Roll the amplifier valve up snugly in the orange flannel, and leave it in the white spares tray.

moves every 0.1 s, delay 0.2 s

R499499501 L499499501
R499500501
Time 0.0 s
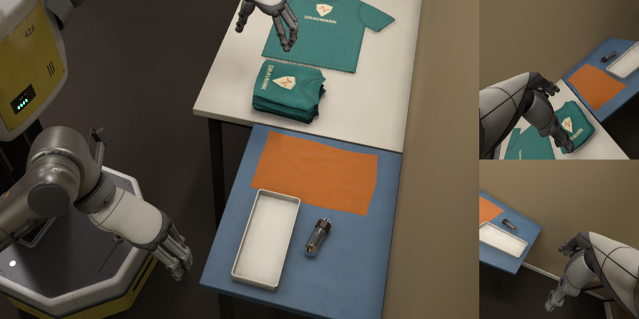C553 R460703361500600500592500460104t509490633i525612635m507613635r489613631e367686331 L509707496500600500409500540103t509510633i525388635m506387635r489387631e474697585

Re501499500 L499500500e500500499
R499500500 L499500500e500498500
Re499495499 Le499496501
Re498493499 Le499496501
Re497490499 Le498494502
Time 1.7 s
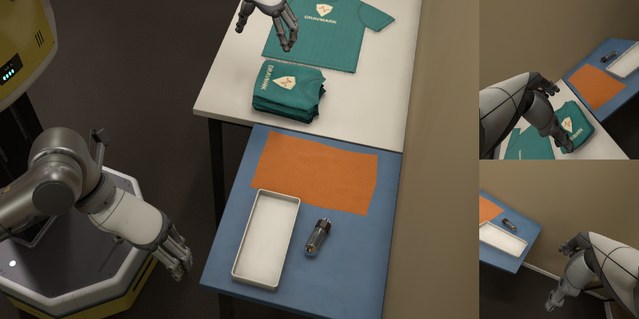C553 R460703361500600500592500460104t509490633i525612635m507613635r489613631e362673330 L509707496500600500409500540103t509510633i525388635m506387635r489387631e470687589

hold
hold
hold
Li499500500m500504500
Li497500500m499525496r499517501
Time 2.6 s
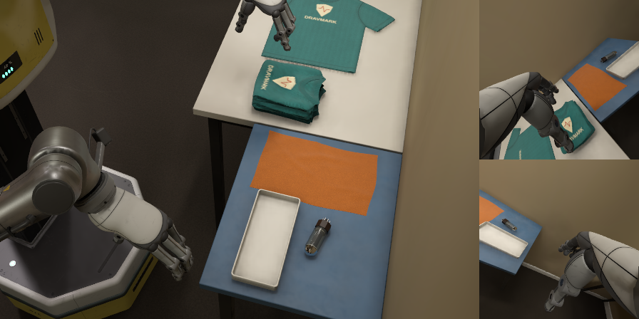C553 R460703361500600500592500460104t509490633i525612635m507613635r489613631e362673330 L509707496500600500409500540084t509510633i520388635m506432621r488423627e470687589

hold
Lm500501494
L499499500t500497501i499501501r500500498
L501502491t501494501i499505501
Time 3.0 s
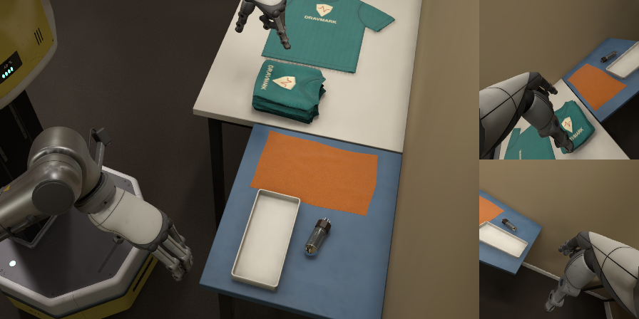C553 R460703361500600500592500460104t509490633i525612635m507613635r489613631e362673330 L509707496500600500409500540073t509510633i517389635m506453585r489457572e470687589

L505507480t502491501i500508501
L511513465500501500500t502490500i500509500
L515518452t501491500i500510500
L516520444500501499500t502491500i500510500
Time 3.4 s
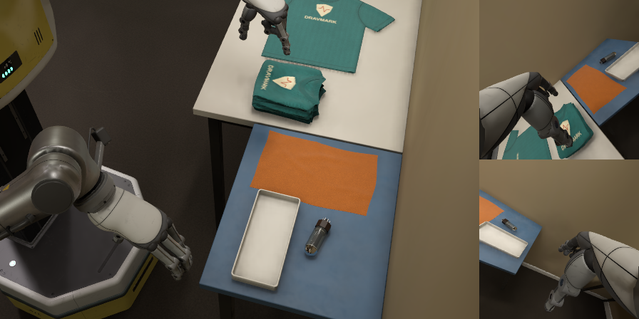C553 R460703361500600500592500460104t509490633i525612635m507613635r489613631e362673330 L510709491500600500409500541061t510502634i516396636m506453580r489457571e472689586

L516521441500501499500t501491500i500510500
L516521441t502490500i500510500
L517522441499501499500t502491500i500504500
L517522441t500498500i500504500
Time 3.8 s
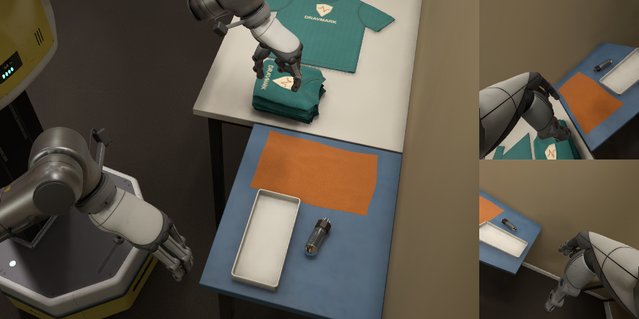C553 R460703361500600500592500460104t509490633i525612635m507613635r489613631e362673330 L518718468499600501409499542043t512490634i516410636m506453580r489457571e481696565

L518522441499501499500t500498500i500503500e505507445
L518521441499501499500
L518521442499502498500
L517522442t500501500i500502500
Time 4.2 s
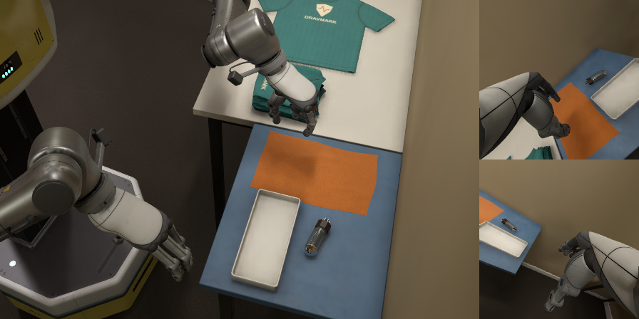C553 R460703361500600500592500460104t509490633i525612635m507613635r489613631e362672330 L525727443499600501410498543034t513485634i516415636m506453580r489457571e485701541

L518522442t500492499i501511498m500500498r500500499
L518522442499501499500t500499500i500500499m501500500r500500501
L517522443i500497500m500500501r500500501
L515526452498501498500m500500501
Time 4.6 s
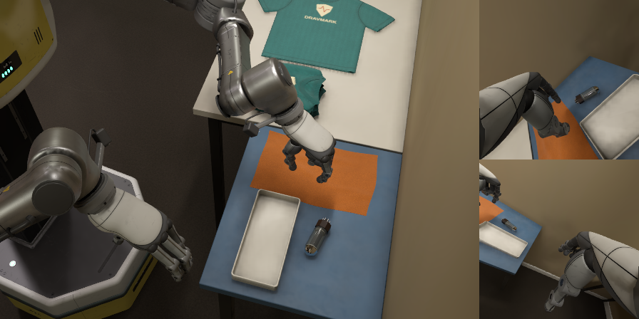C553 R460703360500600500592500460104t509490633i525612635m507613635r489613631e362672330 L532737419499600501411499545027t513481634i517422635m507453579r489457571e483701517

L511531464t500501500
L506532481
L502528494e491507484
L501519502e495506495
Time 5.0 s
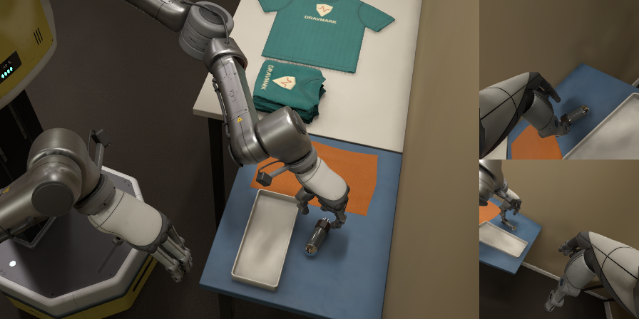C553 R460703360500600500592500460104t509490633i525612635m507613635r489613631e362672330 L538748400499600501411499546032t513483634i517416635m507453580r489457572e476700494

hold
hold
hold
L499499501500500500500
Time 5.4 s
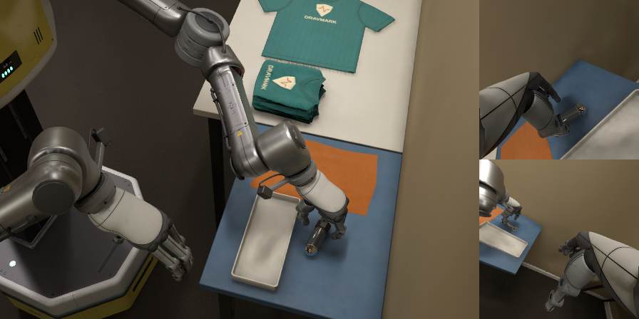C553 R460703361500600500592500460104t509490633i525612635m507613635r489613631e362672330 L539755399500600500411500546032t513483634i517416635m507453580r489457572e474703491

hold
L499502502t501497500i500502500
L500508503t500496500i500503500r500500499
L500515503500501500500t500499500i499500500
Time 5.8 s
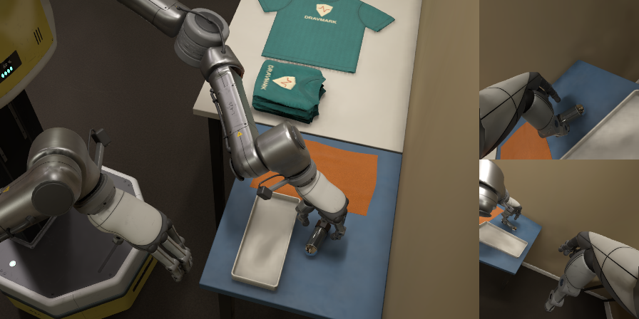C553 R460703360500600500592500460104t509490633i525612635m507613635r489613631e362672330 L539755399500600500411500546032t513483634i517416635m507453580r489457572e474703491

L500518503t500499500i500501500
L500518503t500495499i500505499m500500499
L500515503t500500499i500501500m500501500
L499510502t500501500m500500501
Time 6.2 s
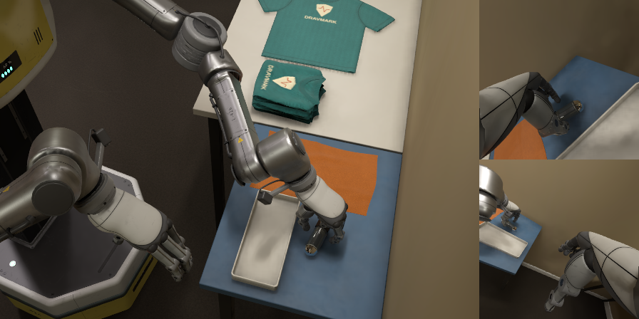C553 R460703360500600500592500460104t509490633i525612635m507613635r489613631e362672330 L539761400500600500412500547028t514480634i516418635m507453580r489457571e473705490

L499504502t500502501m500500501
hold
L499499502
Lt501497500i500502500
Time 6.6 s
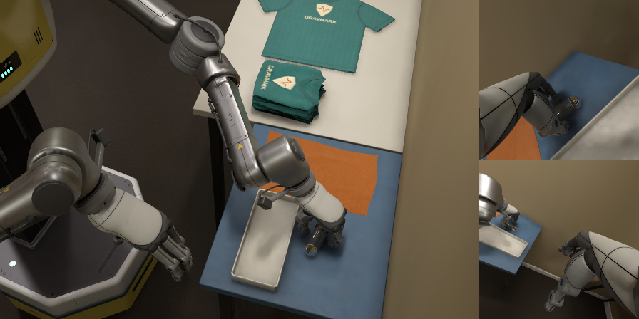C553 R460703360500600500592500460104t509490633i525612635m507613635r489613631e362672330 L539765400500600500412500547027t514480634i516419635m507453581r489457571e471707489

Lt501494500i500506500
Lt502491500i500509500
Lt501495500i500510500
Lt501495500i500505500
Lt500499500i500501500
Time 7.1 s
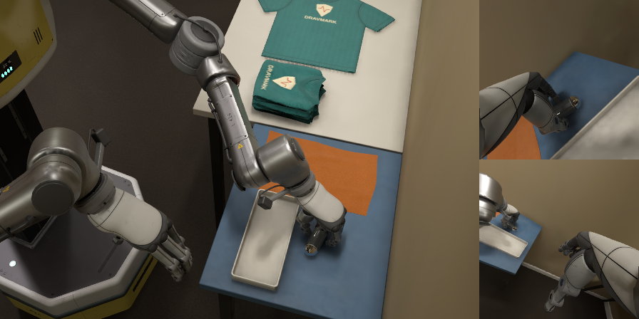C553 R460703360500600500592500460104t509490633i525612635m507613635r489613631e362672330 L539765400500600500412500547017t515473635i516426635m507453581r489457571e471707489

Lt501494499i501504499m500500499
Lt501490497i501509497m500500496r500500497
L499495502t501488497i501511497
L499484501t501489497m500500496r500500497
L498474505t501488497i502511497m500500497r500500497
